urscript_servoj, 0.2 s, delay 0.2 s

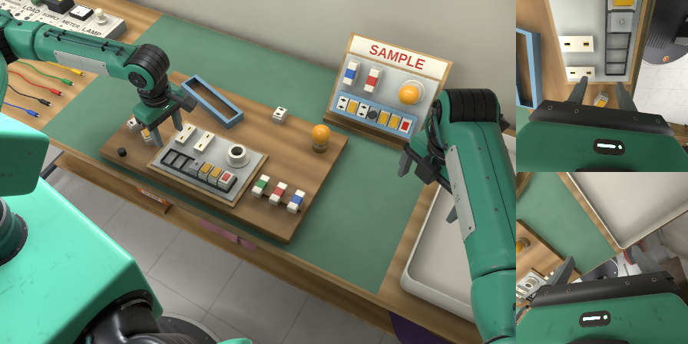R joints 111 56 -104 95 -78 92 -126, 604 -360 219, 0 1 -100, -28 -96 -1, 110. L joints 84 53 -87 125 86 -90 -18, 468 210 96, 1 -1 -100, -100 0 -1, 54. Torso joints 567. Camera 68 -448 942, 43 40 -81, 64 -77 -4
servoj([1.9431, 0.9795, -1.8209, 1.6574, -1.3590, 1.6093, -2.2034]) # right
rq_move(0) # right
servoj([1.4667, 0.9203, -1.5116, 2.1745, 1.4963, -1.5780, -0.3182]) # left
rq_move(130) # left
set_torso([0.567])

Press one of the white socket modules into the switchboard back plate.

servoj([1.9419, 0.9785, -1.8215, 1.6551, -1.3595, 1.6087, -2.2046]) # right
servoj([1.4550, 1.1884, -1.5152, 2.1638, 1.4985, -1.5488, -0.7104]) # left
